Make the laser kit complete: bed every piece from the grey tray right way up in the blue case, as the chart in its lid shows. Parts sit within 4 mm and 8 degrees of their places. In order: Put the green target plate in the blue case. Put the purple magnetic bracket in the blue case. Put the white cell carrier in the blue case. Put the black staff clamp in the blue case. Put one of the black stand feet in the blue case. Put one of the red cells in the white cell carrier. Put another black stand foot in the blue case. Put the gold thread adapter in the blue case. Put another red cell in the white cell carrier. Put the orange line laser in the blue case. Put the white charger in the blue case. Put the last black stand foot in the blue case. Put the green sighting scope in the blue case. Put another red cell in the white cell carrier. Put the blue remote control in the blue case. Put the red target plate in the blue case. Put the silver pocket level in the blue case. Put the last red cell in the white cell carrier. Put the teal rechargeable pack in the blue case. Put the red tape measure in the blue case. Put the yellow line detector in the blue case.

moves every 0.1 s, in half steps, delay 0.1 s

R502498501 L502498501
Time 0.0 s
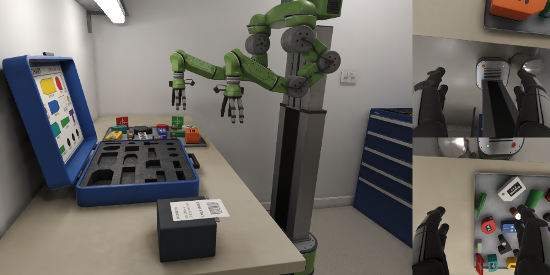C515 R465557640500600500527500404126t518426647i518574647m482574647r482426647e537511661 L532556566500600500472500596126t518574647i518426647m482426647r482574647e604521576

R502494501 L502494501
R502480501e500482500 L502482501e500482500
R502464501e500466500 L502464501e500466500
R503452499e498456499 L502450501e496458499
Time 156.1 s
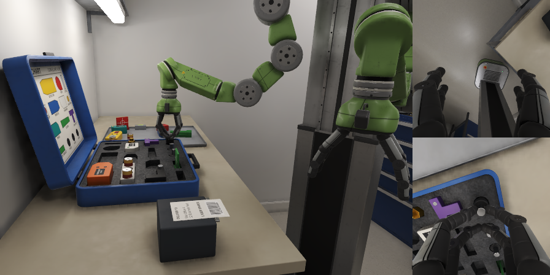C515 R467568521500600500600500495010t519487646i518513647m482506644r482494644e540522503 L573547372500600500419500559126t518574647i518426647m482426647r482574647e620511426

R502506501
R503506499
R503506499
R502508501
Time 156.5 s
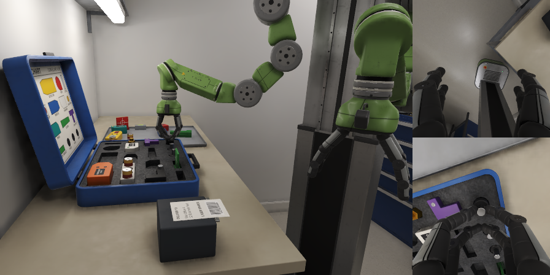C515 R467570521500600500600500495010t519487646i518513647m482506644r482494644e541522503 L573547372500600500419500559126t518574647i518426647m482426647r482574647e620511426

R502508501
R502508501
R502508501
R504508501
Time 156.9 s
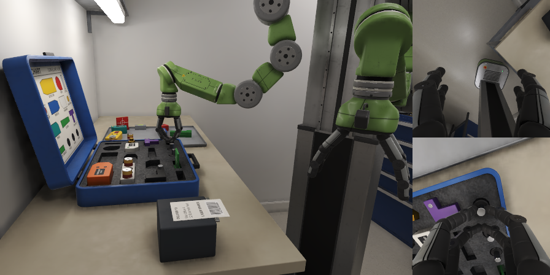C515 R467572521500600500600500495010t519487646i518513647m482506644r482494644e541523503 L573547372500600500419500559126t518574647i518426647m482426647r482574647e620511426

R504508501
hold
R503500499
R503500499
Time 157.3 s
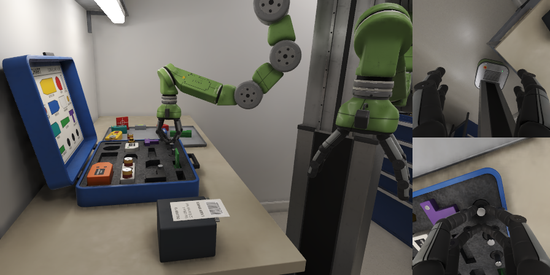C515 R467574522500600500600500495010t519487646i518513647m482506644r482494644e541524503 L573547372500600500419500559126t518574647i518426647m482426647r482574647e620511426

hold
R502500501
R502502501t500506498i500491497m500495498r500505498
R502504501t500499500i500499500m500499500r500501500
Ri500501500m500501500r500499500
R502500501t500498500i500502500m500502500r500498500
R502498501t500498500i500502500m500502500r500498500
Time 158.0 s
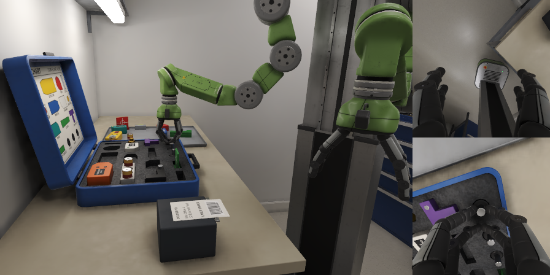C515 R467574521500600500600500495013t519485647i518515647m482507644r482493644e541524503 L573547372500600500419500559126t518574647i518426647m482426647r482574647e620511426

R502496501t500498500i500503500m500503500r500497500
R502488501t500492500i500508500m500511501r500489501
R502480501t500493500i500507500m500512502r500488502
R502468505500504500500t500495500m500511502r500489502
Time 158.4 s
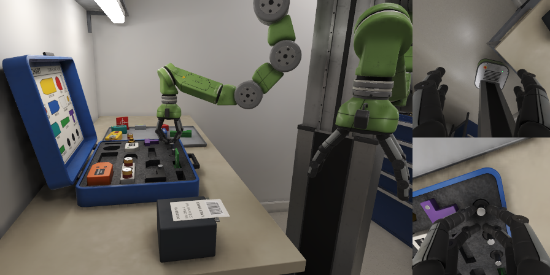C515 R467573521500600500600500495024t519480647i518520647m482513645r482487645e541523503 L573547372500600500419500559126t518574647i518426647m482426647r482574647e620511426

R502456518500508500500
R505454540500520500500m500504501r500496501
R506460566500536500500
R507472594500552500500
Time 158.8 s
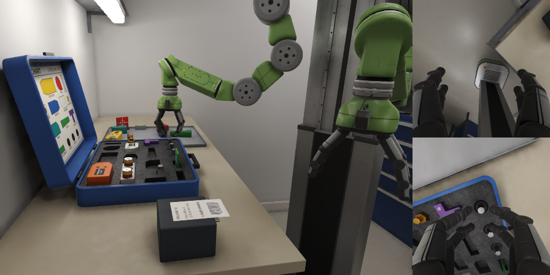C515 R468564528499600500599501483030t519477647i518523647m482522646r482478646e539520505 L573547372500600500419500559126t518574647i518426647m482426647r482574647e620511426

R509490616500564500500
R511504629500572500500
R509514633501574498500
R509516633501572498500
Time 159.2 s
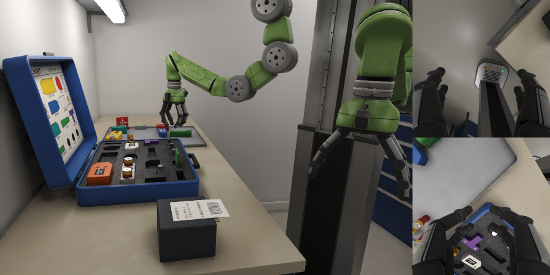C515 R469562553499600499579500438030t519477647i518523647m482523647r482477647e531519515 L573547372500600500419500559126t518574647i518426647m482426647r482574647e620511426

R511518634502574501500
R511520629504572501500
R509524622504568499500
R509526605502560501500
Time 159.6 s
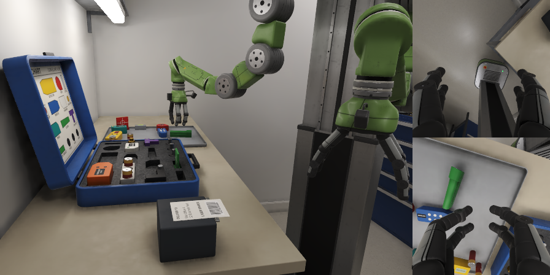C515 R471567582500600499535499406030t519477647i518523647m482523647r482477647e524517531 L573547372500600500419500559126t518574647i518426647m482426647r482574647e620511426

R508528579502546501500
R505526551504528501500
R502520524504514501500
R501512504
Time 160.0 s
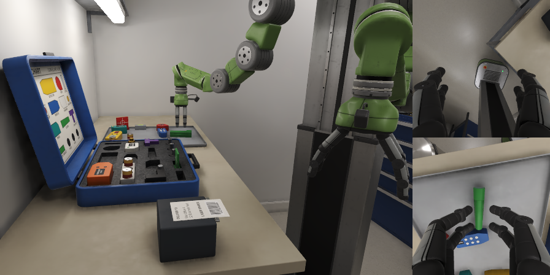C515 R472573598501600499505499400030t519477647i518523647m482523647r482477647e521514539 L573547372500600500419500559126t518574647i518426647m482426647r482574647e620511426

R501504498
hold
R502500501
hold
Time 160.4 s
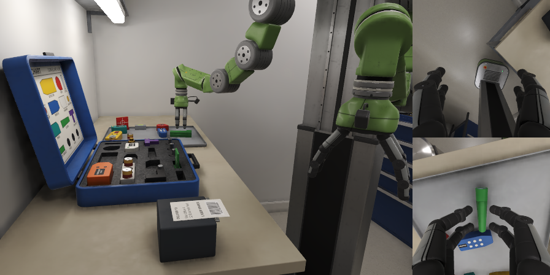C515 R472574598500600500504500400030t519477647i518523647m482523647r482477647e522515539 L573547372500600500419500559126t518574647i518426647m482426647r482574647e620511426

hold
hold
hold
hold
R501498496
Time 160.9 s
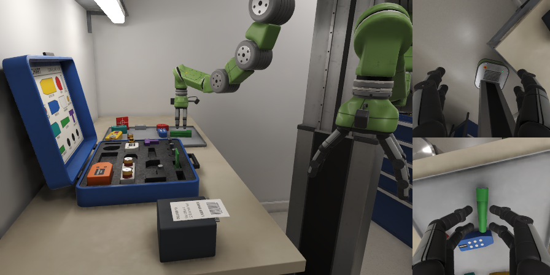C515 R472575598500600500505500400030t519477647i518523647m482523647r482477647e522515539 L573547372500600500419500559126t518574647i518426647m482426647r482574647e620511426

hold
R501498498
hold
hold
R503506499
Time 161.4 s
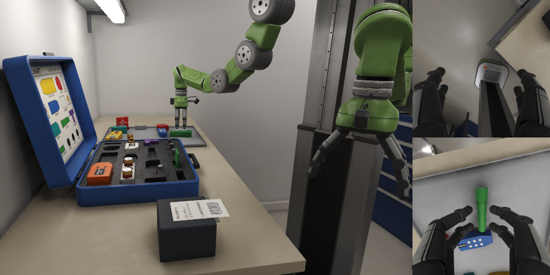C515 R472575598500600500505500400030t519477647i518523647m482523647r482477647e522515539 L573547372500600500419500559126t518574647i518426647m482426647r482574647e620511426

R503514497
R501524496500502500500
R501532498
R503532499
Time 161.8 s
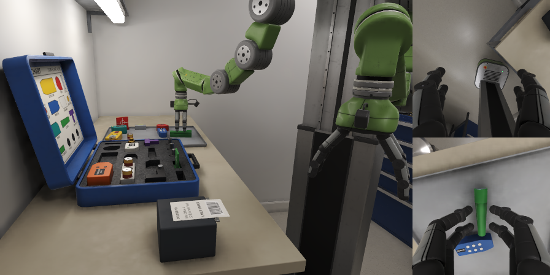C515 R472580598501600500504500400030t519477647i518523647m482523647r482477647e521516539 L573547372500600500419500559126t518574647i518426647m482426647r482574647e620511426

R503522499
R503510499
R503502499
hold
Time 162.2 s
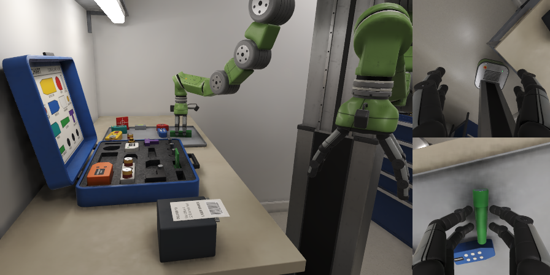C515 R472583598500600500504500400030t519477647i518523647m482523647r482477647e522516538 L573547372500600500419500559126t518574647i518426647m482426647r482574647e620511426

hold
hold
Rt500505500i500494500m500495500r500505500
hold
Rt500505500i500494500m500495500r500505500
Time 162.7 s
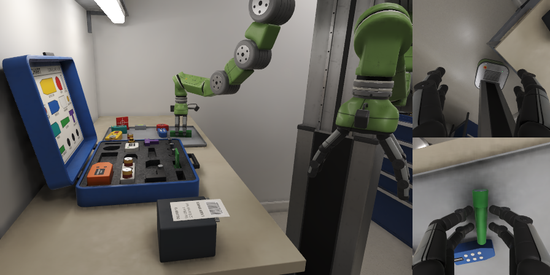C515 R472584598500600500504500400023t519480647i518520647m482520647r482480647e522516538 L573547372500600500419500559126t518574647i518426647m482426647r482574647e620511426

Rt500501500i500497500m500495500r500505500
Ri500499500m500495500r500505500
Rt500503499i500496499m500498499r500502499
Rt500507498i500491497m500493497r500507497
Rt500510497i500486495m500488495r500512495
Rt500511496i500484494m500487495r500514495
Rt500510496i500486494r500512495
R503494499t500506498i500490497m500493498r500507498
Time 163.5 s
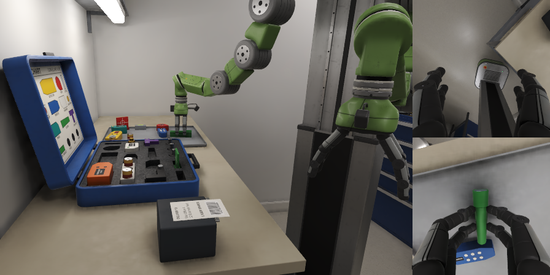C515 R472583598500600500504500400018t519483646i518517647m482516646r482484646e522516538 L573547372500600500419500559126t518574647i518426647m482426647r482574647e620511426

R503484499i500491497
R501470496i500495499m500492497r500508497
R498450493502502501500t500506498i500493498m500490496r500509497
R497440478500510500500i500492497m500489496r500511496
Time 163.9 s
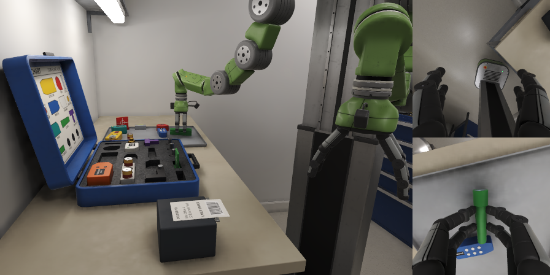C515 R472577597500600501503501400014t519484646i518514646m482516646r482485646e522516537 L573547372500600500419500559126t518574647i518426647m482426647r482574647e620511426

R494438453500518500500t500507497i500490496m500488495r500512495
R488444426500528500500m500487495
R485458401498538499500
R480468384498544499500
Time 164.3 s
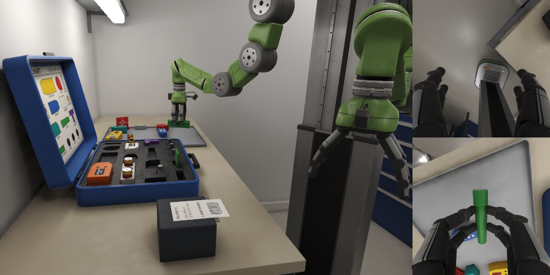C515 R470566582500600501482501402014t519484646i518514646m482515646r482485646e524518528 L573547372500600500419500559126t518574647i518426647m482426647r482574647e620511426

R479474376498548499500
R480476374498550499500
R480478374498550499500
R478480373496550499500
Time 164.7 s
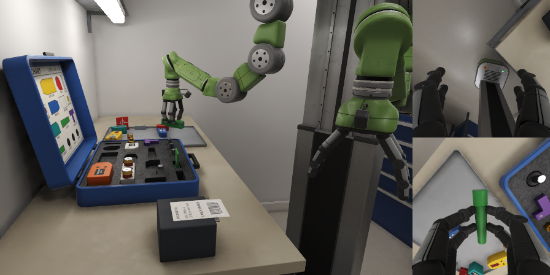C515 R465560555500600502448501415014t519484646i518514646m482515646r482485646e528522516 L573547372500600500419500559126t518574647i518426647m482426647r482574647e620511426

R478484371496552501500
R480488372497550501500
R480494372498550499500
R480498372498550499500
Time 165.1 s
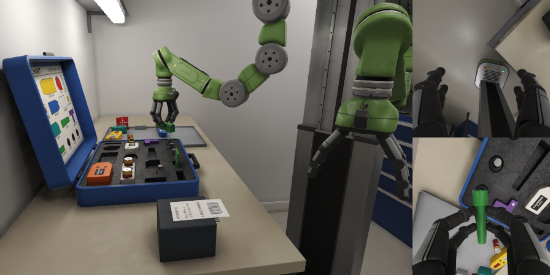C515 R460558527500600501420501440014t519484646i518514646m482515646r482485646e529523507 L573547372500600500419500559126t518574647i518426647m482426647r482574647e620511426

R480500372498550499500
R482506385497546501500
R485518405497538501500
R491528431497528501500
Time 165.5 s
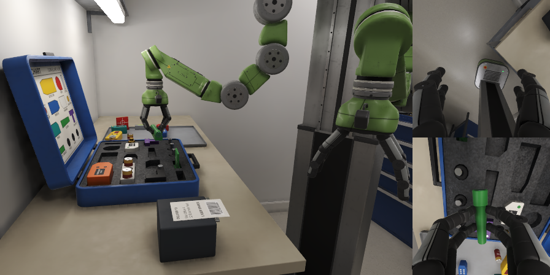C515 R455560502500600501405501470014t519484646i518514646m482515646r482485646e527525500 L573547372500600500419500559126t518574647i518426647m482426647r482574647e620511426

R494534457497516501500
R499532478497508501500
R501524492
R503514499
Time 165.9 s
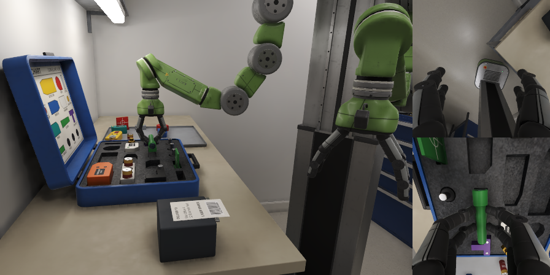C515 R454567496500600500402500478014t519484646i518514646m482515646r482485646e527529499 L573547372500600500419500559126t518574647i518426647m482426647r482574647e621511427

R502504501500500500500
R504500501
hold
hold
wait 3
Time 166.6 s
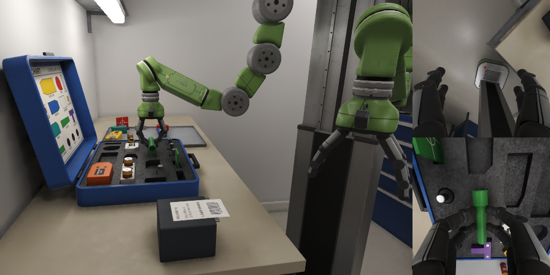C515 R455568496500600500402501478014t519484646i518514646m482515646r482485646e528529499 L573547372500600500419500559126t518574647i518426647m482426647r482574647e620511426

R501498503i500491497
hold
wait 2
R502502505
R502506507500502500500
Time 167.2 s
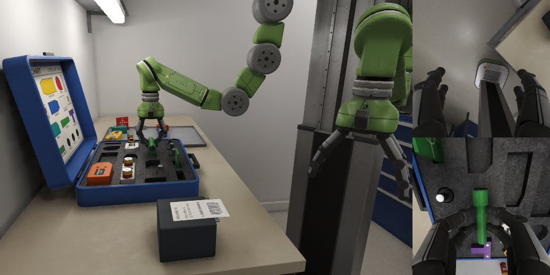C515 R454569497500600500402501478014t519484646i518514646m482515646r482485646e528529499 L573547372500600500419500559126t518574647i518426647m482426647r482574647e620511427

R501506504
R501504503
R502504501
R502502501
